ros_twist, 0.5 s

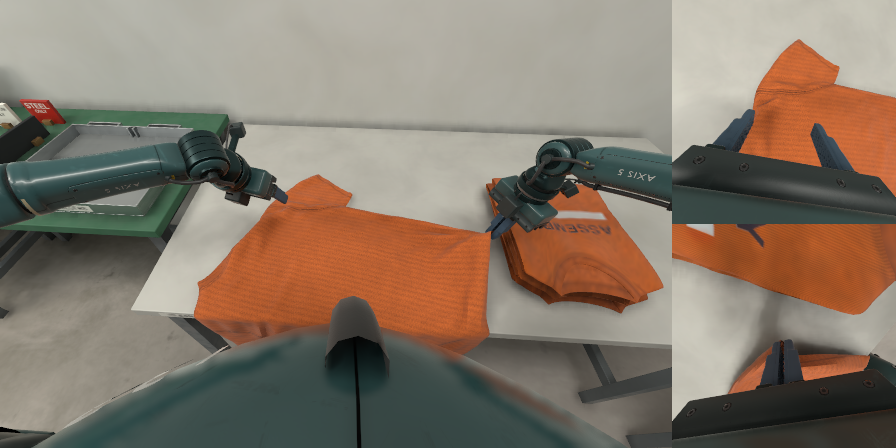R 517 -334 886, 0 14 -99, -90 -43 -6, 4. L 549 186 947, 50 -17 -85, -28 -96 3, 79. Base. Head 3 50. Camera 106 4 1380, 64 3 -77, 5 -100 0

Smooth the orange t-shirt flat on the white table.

right_twist: {linear: {x: 0.002, y: -0.002, z: 0.003}, angular: {x: 0.00, y: -0.04, z: 0.25}}
right_gripper: {position: 0.001}
left_twist: {linear: {x: 0.135, y: -0.100, z: -0.072}, angular: {x: 0.04, y: 0.12, z: 0.46}}
left_gripper: {position: 0.082}
cmd_vel: {linear: {x: 0.000, y: 0.000}, angular: {z: 0.000}}
head: {pan: 0.00, tilt: 0.00}
